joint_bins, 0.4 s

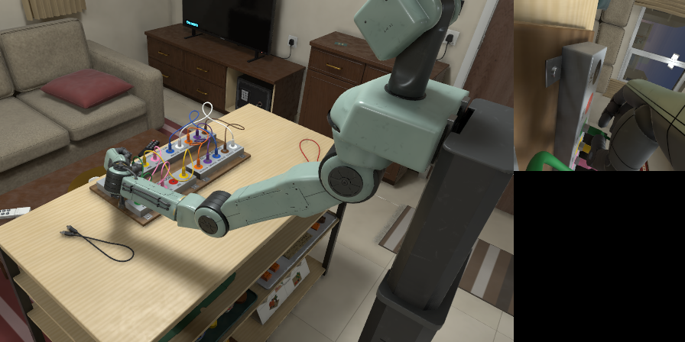R joints -9 43 48 -68 -53 1, 873 -85 74, 15 -91 -39, 99 15 3, 5, tips 22 39 128, 24 74 130, 8 52 89, -14 48 80. Torso joints 567. Base. Camera -118 680 931, 43 -69 -58, -81 -58 9

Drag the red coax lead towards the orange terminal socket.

117 128 136 130 115 124 23 128 125 128 127 131 128 128 128 128 128 128 128 128 128 128 128
